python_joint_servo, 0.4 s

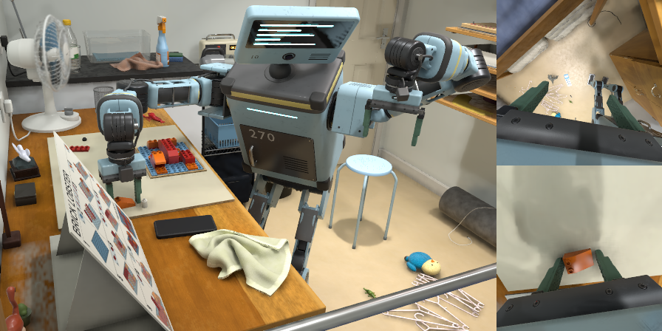R joints 125 28 -92 65 -85 93 -16, 638 -221 22, 0 0 -100, -80 60 0, 59. L joints 37 121 22 116 131 -100 34, 333 384 227, 0 0 -100, 0 -100 0, 110. Torso joints 379. Base. Camera 1498 499 645, -83 -36 -42, -41 91 5
right.servo_j([2.188, 0.491, -1.613, 1.138, -1.486, 1.621, -0.283])
right.gripper.move(0.059)
left.servo_j([0.644, 2.110, 0.378, 2.026, 2.292, -1.744, 0.590])
left.gripper.move(0.110)
torso.move(0.379)
base.move(0.000, 0.000, 0.000)

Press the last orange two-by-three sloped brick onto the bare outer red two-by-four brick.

right.servo_j([2.208, 0.488, -1.605, 1.132, -1.478, 1.644, -0.284])
left.servo_j([0.646, 2.108, 0.377, 2.027, 2.292, -1.745, 0.590])
